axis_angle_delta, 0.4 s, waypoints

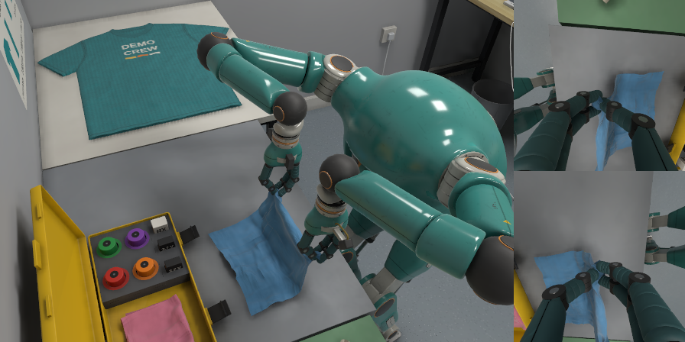R 372 -66 880, 9 0 -100, -98 16 -9, 0, tips 0 -9 146, 12 4 146, -12 4 147. L 397 140 878, 9 -1 -100, 99 -14 9, 0, tips 0 7 145, 12 -4 146, -12 -4 147. Base. Camera 789 584 1689, -35 -63 -70, -88 48 0

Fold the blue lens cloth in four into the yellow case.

right position: -2.2 0.2 -3.1; rotation: 0.13 0.99 0.11 3.9; gripper: 0.0; thumb: 0.0 2.0 -1.1; index: 0.0 -1.4 -0.7; middle: 0.0 -1.6 -0.8
left position: -2.1 0.3 -3.0; rotation: 0.15 0.99 0.02 3.9; thumb: 0.0 -1.9 -1.0; index: 0.0 1.4 -0.7; middle: 0.0 1.6 -0.8
base: 0.0 0.0 0.0
